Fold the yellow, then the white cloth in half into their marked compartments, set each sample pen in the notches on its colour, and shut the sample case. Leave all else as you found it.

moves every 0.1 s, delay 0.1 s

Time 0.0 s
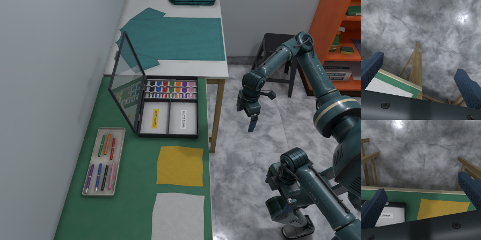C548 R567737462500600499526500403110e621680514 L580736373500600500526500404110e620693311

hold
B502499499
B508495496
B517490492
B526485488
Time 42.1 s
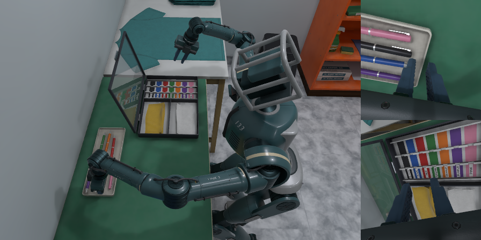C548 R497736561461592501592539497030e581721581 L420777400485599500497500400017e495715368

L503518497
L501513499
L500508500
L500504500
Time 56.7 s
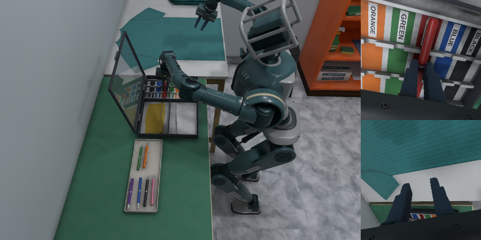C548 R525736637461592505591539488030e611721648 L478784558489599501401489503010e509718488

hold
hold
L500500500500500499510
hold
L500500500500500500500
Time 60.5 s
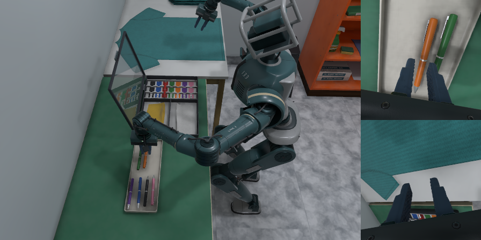C548 R525736637461592505591539488030e611721648 L462781449500600500400500505020e522715407

L500512501
L500507500
L500504499
hold
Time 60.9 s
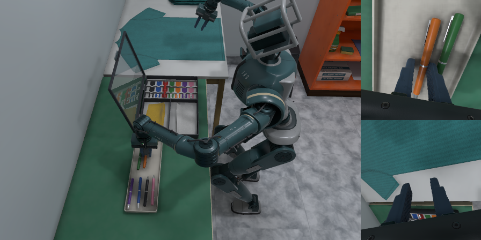C548 R525736637461592505591539488030e611721648 L462785449500600500400500505020e522717407

L500500500
hold
L500499500500500500480
L500500500
hold
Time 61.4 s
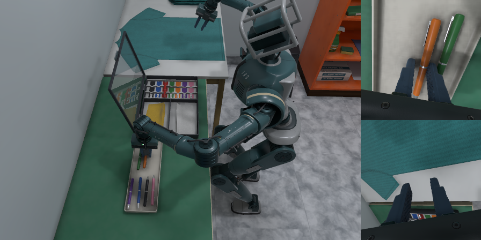C548 R525736637461592505591539488030e611721648 L462786449500600499400500505015e522717407

hold
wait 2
L500492500
L500483501
L502472505500500502500e502486499
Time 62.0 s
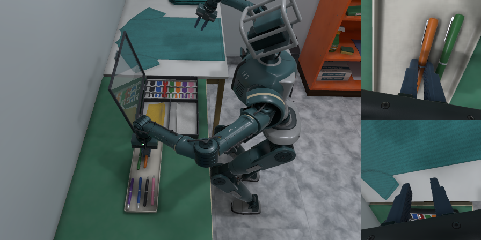C548 R525736637461592505591539488030e611721648 L462785449500600499400500505010e522717407

L504467513500500503500
L510473530501499506500
L516484547501498508500
L519495557
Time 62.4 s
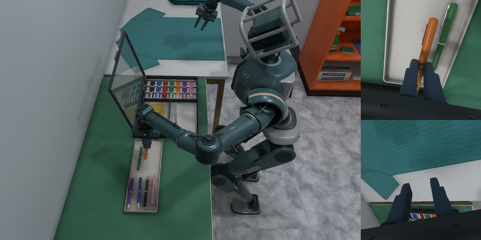C548 R525736637461592505591539488030e611721648 L464773455495600500400495504010e523712407

L520500561e481493526
L520503561501500500500e478493533
L520503561e478494537
L520503561
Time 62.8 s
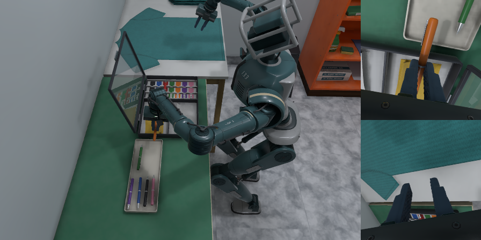C548 R525736637461592505591539488030e611721648 L471772480490599500401490503010e516709416

L519503560500500500500
L519503561
L520503562e485498550
L520503561e489496552
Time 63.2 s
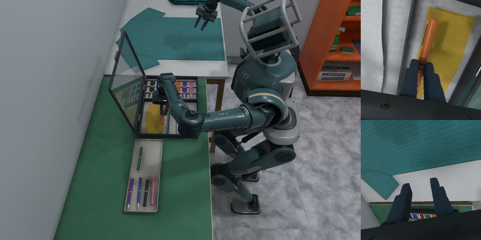C548 R525736637461592505591539488030e611721648 L479773506490599500401490503010e507709435

L520502561
L520503561
L519503560
L519502559e505502557
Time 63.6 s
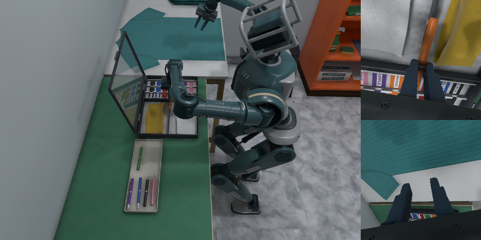C548 R525736637461592505591539488030e611721648 L489774534490599500401490503010e504709464

L518502557
L514502543
L509502528
L503501513
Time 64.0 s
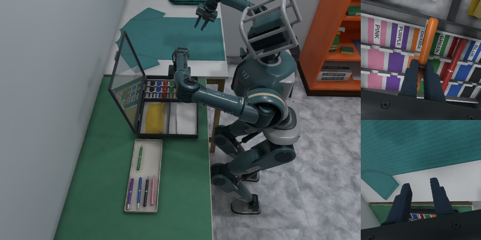C548 R525736637461592505591539488030e611721648 L495775554490599500401490503010e507710480

L501500505
hold
hold
L499500499
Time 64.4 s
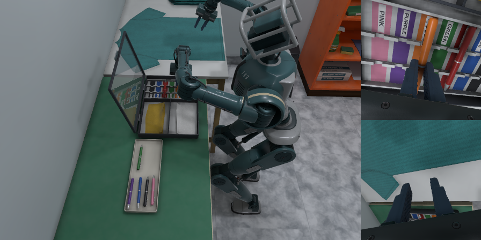C548 R525736637461592505591539488030e611721648 L496775558489599501401489503010e508711483

hold
L499500499
L499500499
hold
hold
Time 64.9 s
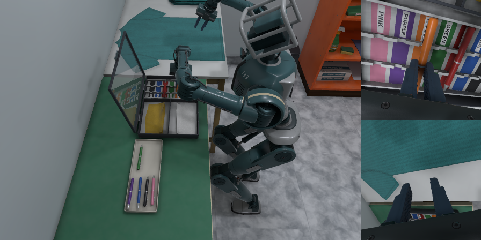C548 R525736637461592505591539488030e611721648 L496775557489599501401489503010e508711483

hold
L500504500
L499509501
L499514502500500499500
L500515502
